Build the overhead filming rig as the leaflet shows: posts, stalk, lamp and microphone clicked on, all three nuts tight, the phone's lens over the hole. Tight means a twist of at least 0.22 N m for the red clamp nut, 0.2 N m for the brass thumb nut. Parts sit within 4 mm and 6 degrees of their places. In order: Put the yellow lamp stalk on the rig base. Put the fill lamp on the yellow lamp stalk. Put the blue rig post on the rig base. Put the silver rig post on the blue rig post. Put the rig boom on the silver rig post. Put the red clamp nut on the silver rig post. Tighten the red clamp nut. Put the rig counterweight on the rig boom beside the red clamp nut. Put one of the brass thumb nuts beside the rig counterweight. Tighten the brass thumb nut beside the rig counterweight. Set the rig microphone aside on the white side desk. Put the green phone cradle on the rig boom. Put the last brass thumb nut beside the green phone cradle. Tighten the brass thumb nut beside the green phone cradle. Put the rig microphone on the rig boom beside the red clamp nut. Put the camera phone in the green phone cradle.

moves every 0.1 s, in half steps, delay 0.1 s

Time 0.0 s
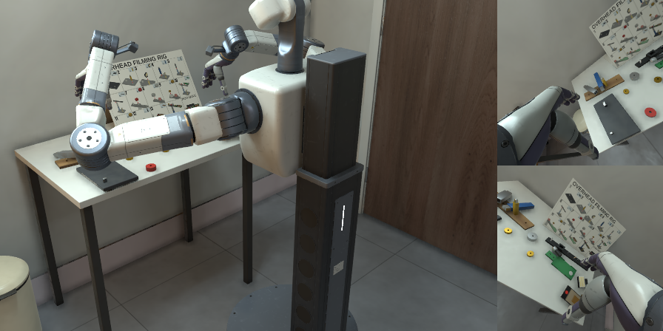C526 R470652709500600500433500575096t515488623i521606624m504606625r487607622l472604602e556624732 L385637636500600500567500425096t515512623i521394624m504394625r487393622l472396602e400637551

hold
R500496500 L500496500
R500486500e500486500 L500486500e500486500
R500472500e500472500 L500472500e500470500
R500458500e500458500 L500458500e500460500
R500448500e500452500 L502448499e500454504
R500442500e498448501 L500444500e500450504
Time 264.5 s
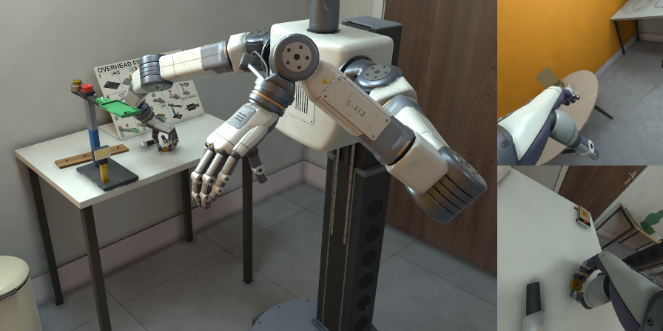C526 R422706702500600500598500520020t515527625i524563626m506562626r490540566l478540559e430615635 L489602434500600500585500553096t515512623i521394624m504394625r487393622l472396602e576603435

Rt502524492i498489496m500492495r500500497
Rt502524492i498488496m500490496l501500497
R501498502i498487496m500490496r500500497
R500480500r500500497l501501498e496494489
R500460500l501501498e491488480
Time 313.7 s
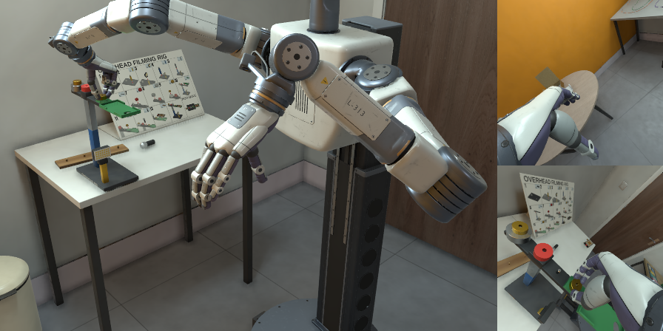C526 R385634645499600500564500577017t515528624i524561626m506559625r490542556l478542551e437561583 L489602434500600500585500553096t515512623i521394624m504394625r487393622l472396602e576603435

R500500500498572501500
R501500502498556501500
R499500503498530501500
hold
hold
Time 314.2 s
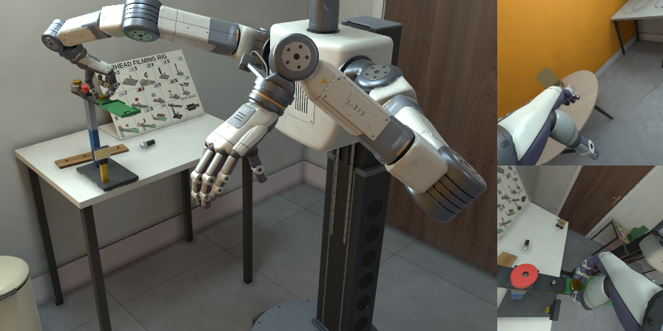C526 R385634645500600501593500537017t515528624i524561626m506559625r490543556l478542551e431567594 L489602435500600500585500553096t515512623i521394624m504394625r487393622l472396602e576603435

hold
hold
hold
R501500502500502500500t502512497i499493498m500495498
R501500502500506500500t500501500i500499500m500499500
R501500502500508500500t500498500i500502500m500502500
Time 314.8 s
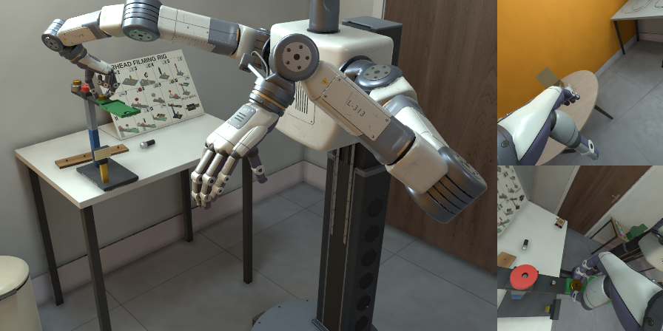C526 R385634645499600500594500535018t515527624i524562626m506559625r490543556l478542551e431567595 L489602434500600500585500553096t515512623i521394624m504394625r487393622l472396602e576603435

R498500501500500500500t500496500i500504500m500504500
R498502501500458500500t501495499i500508499m500509499r500499502l500499501e514482469
R498500501500414500500t501496500m500510500r500497503l501497503
R501498497500386500500t500501500i500504500m500508500r500499505l501498506
R502496499502380499500m500503500r500499503l501498505e558442425
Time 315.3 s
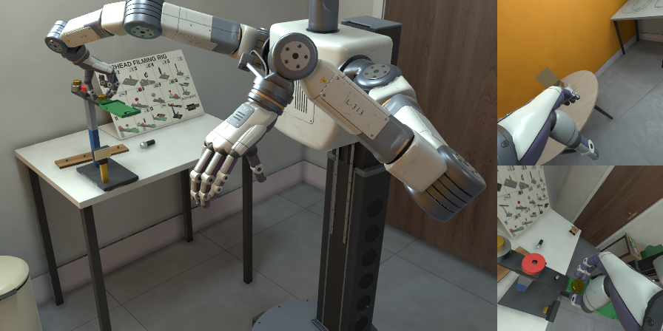C526 R385635645499600500576501565032t515522624i524569625m506569625r490541558l478540553e433564590 L489602435500600500585500553096t515512623i521394624m504394625r487393622l472396602e576603435

R502498499502378499500i500499500m500499500r500500502l500500502
R501500502502378499500i500499500r500500503l500500502
R499500503502378499500m500498500r500501504
R498500501503378501500t500505500i500495500m500495500r500499505l501500503
R500498500501380502500t500501500r500499503
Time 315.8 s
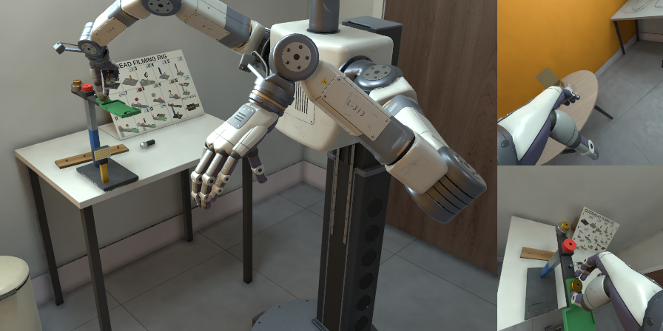C526 R385634646500600500482500598030t515524624i524569625m506569625r490541564l478539558e447547579 L489602434500600500585500553096t515512623i521394624m504394625r487393622l472396602e576603435

R502500499500388500500t500499500i500495500m500495500
R500500500500426500500t500499500i500495500m500495500
R499502498501470502500t500499500i500495500m500495500
Ri499500500m500495500
R500500494500502500500i500501500m500495500
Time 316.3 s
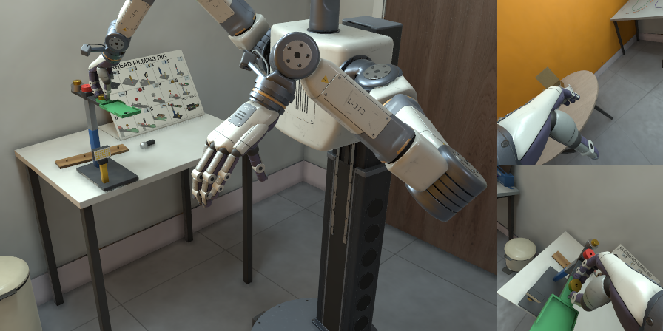C526 R385634646500600500428499569022t515524625i524562626m506561625r490540566l479539559e454530599 L490602435500600500585500553096t515512623i521394624m504394625r487393622l472396602e576603435

Rt500506499i499497499m500498499
Rt501514497i499491498m500494497r500500498l500500499
Rt502522494i498488497m500490495r500500497l500500497
Rt501519494
R499500498t501515496i499491497m500492496r500500497
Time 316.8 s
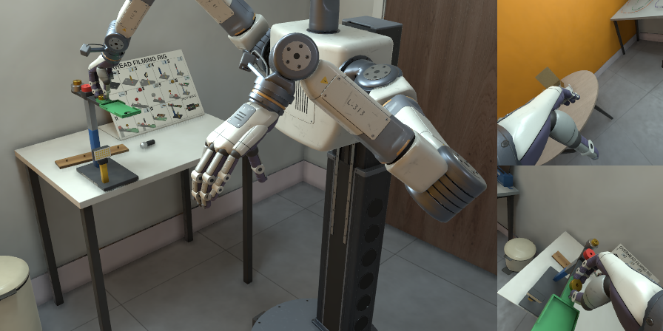C526 R385634645500600500428500570018t516527624i524561626m506561626r490540564l479539557e454530598 L489602435500600500585500553096t515512623i521394624m504394625r487393622l472396602e576603435

R500500500500518500500r500500497l501501498
R501500502500544500500t501517495i499490496m499490495l501501498
R500500500500564500500t501515496i498492498m499492497r500500497l501501498
R499500498500570500500l500500498
R499500498500572500500i498493498r500501497l500500498
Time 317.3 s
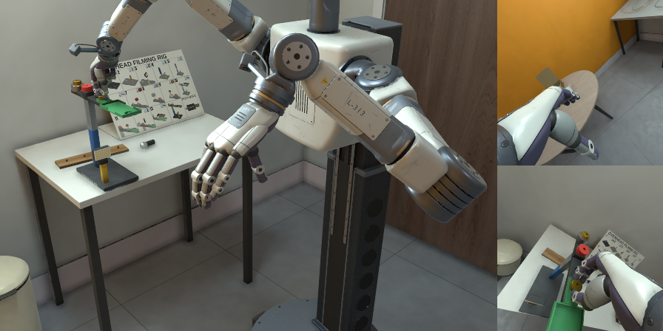C526 R385634645499600500453500588018t514527624i524560626m506561625r490540560l479540554e452535588 L489602434500600500585500553096t515512623i521394624m504394625r487393622l472396602e576603435

R500500500500572500500t503517495i498491497m500490496l500500498
R502500499500572500500t504519494i498490496m500489495r500501498e471554474
R502500499500572500500t504517495i499491497m499490496l500501499
R500500500500572500500t504516496i499492497m499491496r499501499l500501499
R500500500499572498500t504515496r499501499
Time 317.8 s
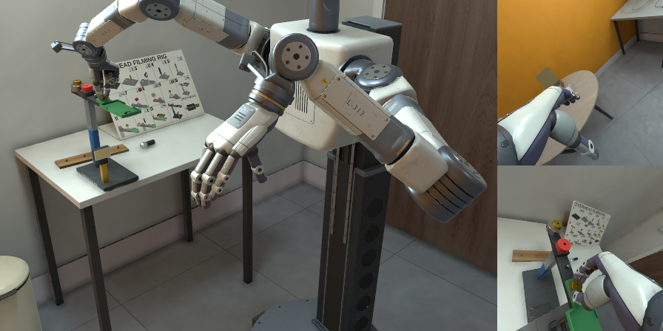C526 R385634645499600500514500599018t513528624i524560625m506561626r491541557l479541552e446550578 L489602434500600500585500553096t515512623i521394624m504394625r487393622l472396602e576603435

R502500499499572498500t505516496l500501499
R502500499500572500500t506515496r500501499
R502500499498572501500t507516496
R502500499498570501500t508518495i497491497m500490496r500501499
R502500499497560499500t509520494i497490496m500489495
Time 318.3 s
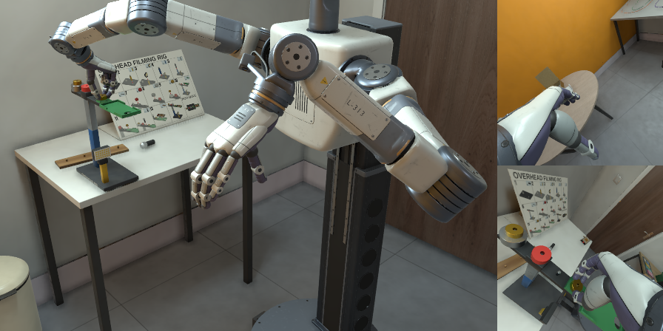C526 R385634645499600500569500572017t511528624i525560625m506561625r490542556l478542551e437561584 L489602434500600500585500553096t515512623i521394624m504394625r487393622l472396602e576603435

R501500497499544498500t510521493i497489496m499488495
R500500500500480500500t511521493
Rt513521493
hold
R500500500
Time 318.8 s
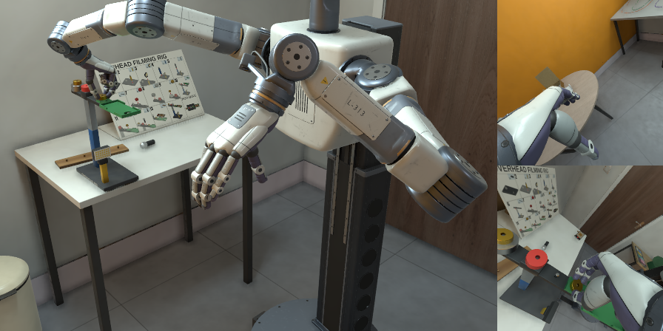C526 R385634645499600500574500567016t513529624i525560625m505560625r490543556l478542551e435563586 L490602434500600500585500553096t515512623i521394624m504394625r487393622l472396602e576603435

hold
hold
Ri497487495m501490495
Rt507516496i497490497m500492497
R501500502500504500500t503505499i499497499m500497499
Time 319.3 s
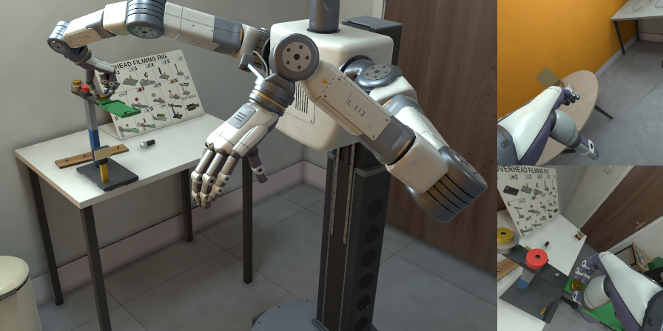C526 R385634645499600500574500567017t514529624i525560625m506561625r490543556l478542551e435563586 L489602434500600500585500553096t515512623i521394624m504394625r487393622l472396602e576603435

R501500502500506500500t500499500i500501500m499501500
R500500500499508498500t500497500i500503500m500503500
R500500500499504498500t501496500i500506500m500505500
R500500500498474501500t501495500i500509500m501508500r500499504l500498503
R500500500498442501500t501497500i499507500m501506500
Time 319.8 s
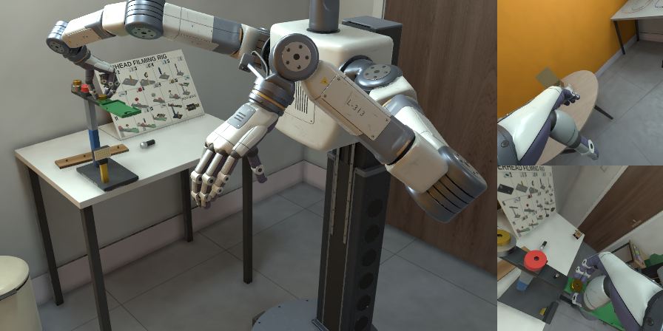C526 R385634646500600500576500566025t514524624i525565625m505565626r490543556l478542551e434564587 L489602434500600500585500553096t515512623i521394624m504394625r487393622l472396602e576603435

R502498499500422500500t501501500i499503500r500498507l501498506e541456455
R502496499502418499500t501506501i499494500m501494500r500499508l501498507
R500498500501418502500i500494500m500494500r500499506
R498500501501424502500t501505500i500494500m500494500l500500503
R500500500500454500500t500500499i500494500m500494500
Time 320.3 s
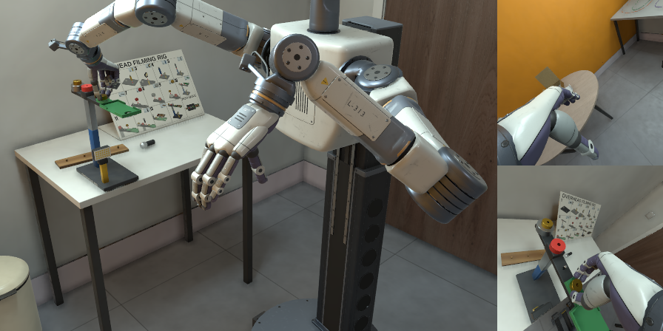C526 R385634645500600499519501598023t515526625i524564626m506564626r490540566l479539559e443554579 L489602434500600500585500553096t515512623i521394624m504394625r487393622l472396602e576603435

R500500500i500494500m500494500
Rt500509498i499496499m500497498
Rt502525493i498491496m499492495r500500498l500500498
Rt504537485i497486493m499487492r500500497l501500497
R500500500t505538483i497482492m499484492
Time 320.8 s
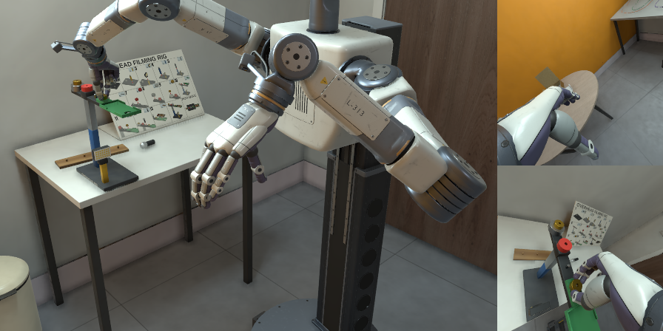C526 R385634645500600499505501600018t515528624i524562626m506561625r490540565l478539559e446550578 L489602434500600500585500553096t515512623i521394624m504394625r487393622l472396602e576603435

R501500502500502500500i497481493r500500497l501501497
Rt505536484i497481492m500483491r500500497
Rl500500498
R501500502501508502500r500500497l500500498
R498500501501518502500
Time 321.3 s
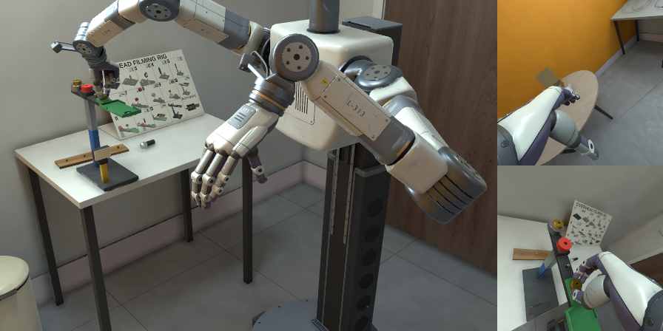C526 R385634645500600500506500600017t515530624i525562625m507561625r490540561l479540555e446550578 L489602434500600500585500553096t515512623i521394624m504394625r487393622l472396602e576603435

R498500501500528500500r500501497l500501498
R498500501500532500500
R499500503500532500500
R501500502500532500500t509536484m497482491r500501498l500501498
R501500502500534500500
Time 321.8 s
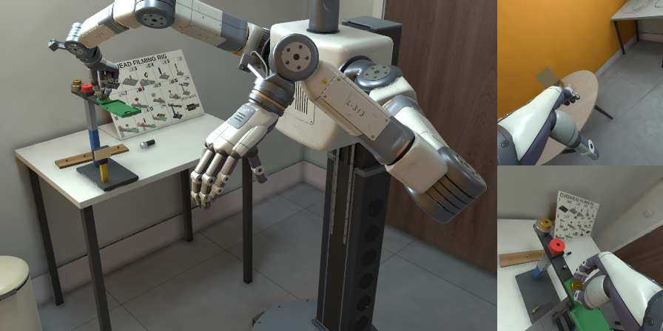C526 R385634645500600500530500595016t511530624i525561625m508562625r490541558l479541553e443555578 L489602434500600500585500553096t515512623i521394624m504394625r487393622l472396602e576603435

R501500502500534500500t512536484i496483493
R503498501500534500500t514536484r499502499
R503498501500534500500
R503498501500530500500
R501498502500522500500t517535484i495482493m502484492
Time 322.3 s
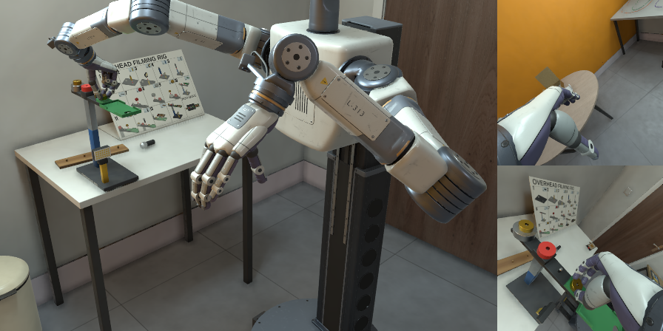C526 R385634645500600500555500583013t508532623i526560625m503559624r490543556l478542551e439560581 L489602434500600500585500553096t515512623i521394624m504394625r487393622l472396602e576603435

R501500502500514500500
R501500504500512500500t518535484i494481492
R500500504498512501500
R500500504498512501500t519535483i494480491
R499500503500512500500
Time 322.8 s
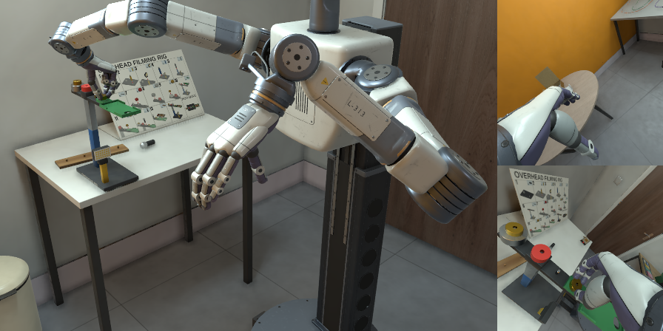C526 R385634645500600500565500576013t508532623i524561625m505559624r490543556l478542551e437562583 L489602434500600500585500553096t515512623i521394624m504394625r487393622l472396602e576603435

R499500503500512500500
R499498503500512500500t520536483m500486493
R497502503500496500500m500490495
hold
Rm501494497
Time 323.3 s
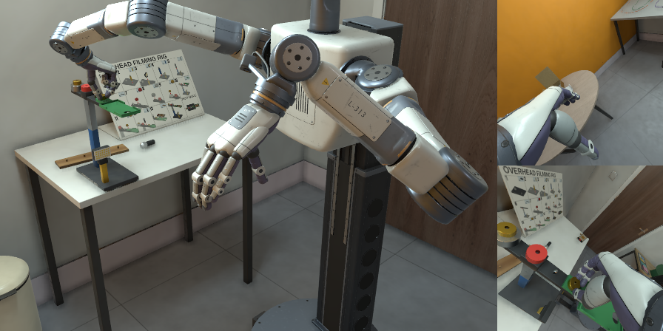C526 R386634644501600500567499574011t513532624i519563625m505554622r490543556l478542551e436563584 L490602434500600500585500553096t515512623i521394624m504394625r487393622l472396602e576603435

hold
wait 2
R498502505500496500500t509522492i501486495m500496498
R501502502500492500500t502504499i500498499m500499499
R500500500t500498500i499502500m500502500
Rt500496500i499503500m500504500
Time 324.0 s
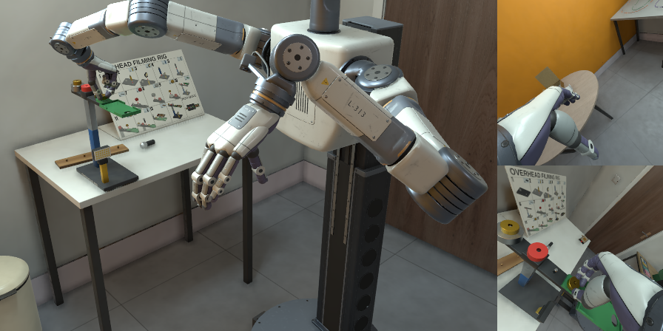C526 R386634644501600500565499576012t514531624i520564625m506554622r490543556l478542551e437562583 L490602434500600500585500553096t515512623i521394624m504394625r487393622l472396602e576603435

Rt500492500i499507500m500511501r500499501l500499501
Rt501492500i501509500m500515502r500499502
Rt502495500i501503500r500498506l501498505
Ri503499500m501506502r500499504l501499504
R500490500t501495500i503503500m501507501r500498507l501498504
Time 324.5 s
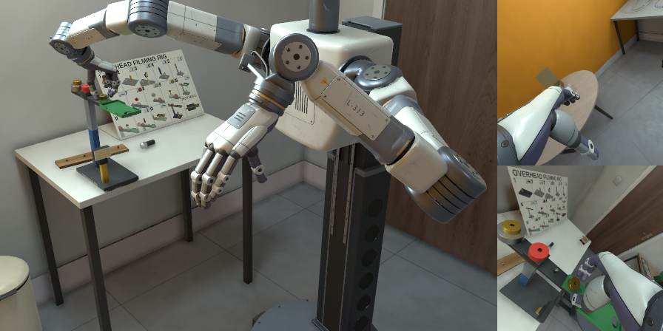C526 R386634644501600500564499577033t514522624i520573625m506569624r490542558l478540553e437561582 L489602434500600500585500553096t515512623i521394624m504394625r487393622l472396602e576603435

R500474500r500499505l501499503
R500458500i502504500
R502450499i501502500r500500502l500500502
R502452499
R500462500l500500501
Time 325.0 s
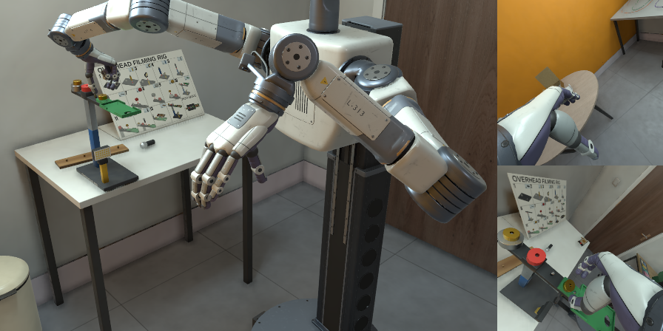C526 R386627644501600500564500577042t515518624i524575625m507575625r490540565l479539558e439558582 L489602434500600500585500553096t515512623i521394624m504394625r487393622l472396602e576603435

R500478500l500500501
hold
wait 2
R500500500
R498502501500502500500t500501500i500499500
R495514504501510502500t500506500i500497500m500497500r500500499
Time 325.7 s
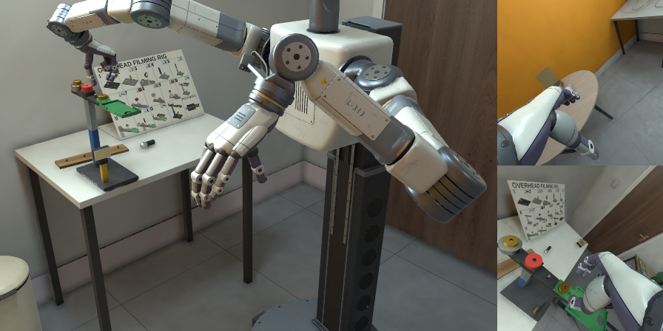C526 R386622644501600500564500577043t515517624i524576625m507575625r490540566l478539559e440556583 L489602434500600500585500553096t515512623i521394624m504394625r487393622l472396602e576603435

R493524505501518502500t500501500i500499500m500499500r500501500
R491526505501522502500t500507499i500497499m500497499r500500499l501501499
R493520505500518500500t500498500i500501500m500501500r500500501l501501500
R495512504
Rt500496501l500500501
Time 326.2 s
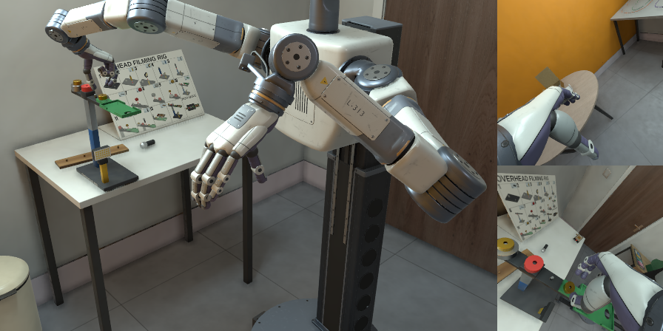C526 R385626645500600501574500568035t515522623i524573625m506573625r490540565l479539559e436560586 L489602434500600500585500553096t515512623i521394624m504394625r487393622l472396602e576603435

hold
hold
hold
R500504500
R500508500
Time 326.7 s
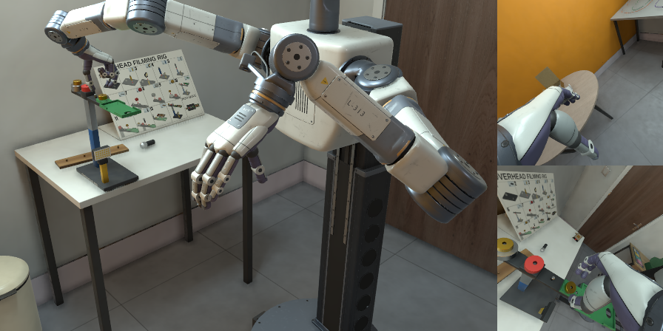C526 R385627645500600500574500567041t515518624i524575625m507575625r490540566l479539560e436561586 L489602434500600500585500553096t515512623i521394624m504394625r487393622l472396602e576603435

R502512499500502500500
R502512499
R500512500
R500512500
R500512500
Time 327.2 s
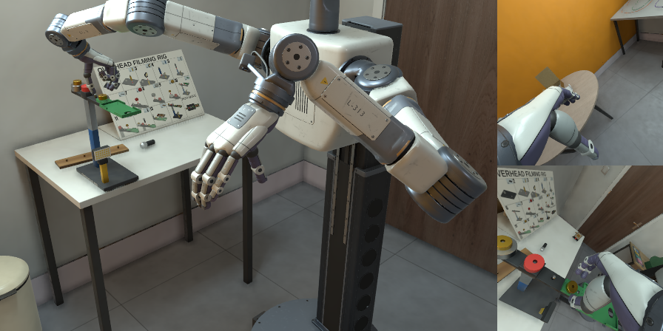C526 R385630645500600500575500566041t515518624i524575625m507575625r490540566l479539560e435562586 L489602434500600500585500553096t515512623i521394624m504394625r487393622l472396602e576603435

R500512500498500501500
R499512498
R502512499
R502512499
R500512500
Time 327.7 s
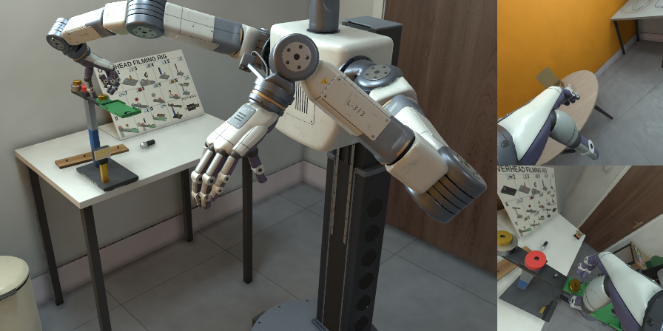C526 R385633645500600499575501566041t515518624i524575625m507575625r490540566l479539560e435563586 L489602434500600500585500553096t515512623i521394624m504394625r487393622l472396602e576603435

R500510500
hold
hold
hold
R500500500500504500500t500506500i500495500m500495500
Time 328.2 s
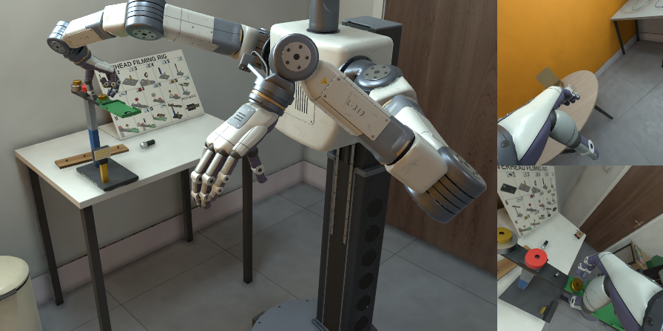C526 R385635645500600500575501566041t515518624i524575625m507575625r490540566l479539560e435564586 L489602434500600500585500553096t515512623i521394624m504394625r487393622l472396602e576603435

R500500500502506499500
R499500503502508499500i500495500
R498500501500500500500t500505499r500500499
R500500500500464500500t500499500
R500500500500424500500t500506499i500497499m500497499l500500499e538458452
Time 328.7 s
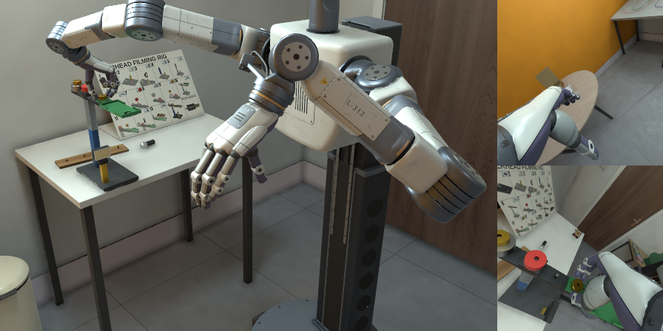C526 R385635645500600500576500565029t515525624i524569625m506570625r490540566l479539560e434565587 L489602434500600500585500553096t515512623i521394624m504394625r487393622l472396602e576603435

R502498499500400500500t500499500i500499500m500499500l501500500
R502498499500396500500t500503500i500496500m500496500
R503500501502394499500t500498501m500496501r500500501e555416493
R500500500503400501500i500495500
R499500498501436502500i500495500m500495500
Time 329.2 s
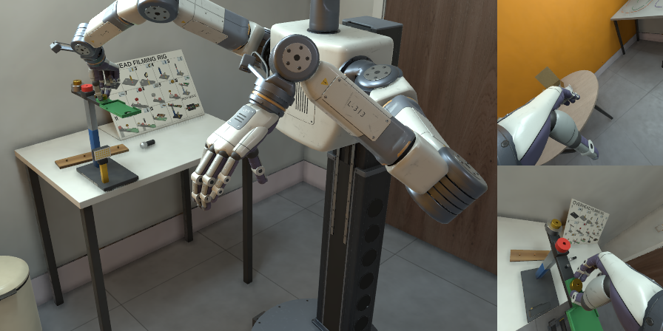C526 R385635645500600500502500600024t515526625i524565625m506565625r490540566l479539559e445551578 L489602434500600500585500553096t515512623i521394624m504394625r487393622l472396602e576603435

R500500500500478500500t500499500i500495500m500495500
Ri500500499m500495500
R497502499500502500500t500504499i500499499m500499499
R499500498t500510498i499496499m500497498r500500498l500500499
Rt501516496i499493499m499494497r500500497l500500497
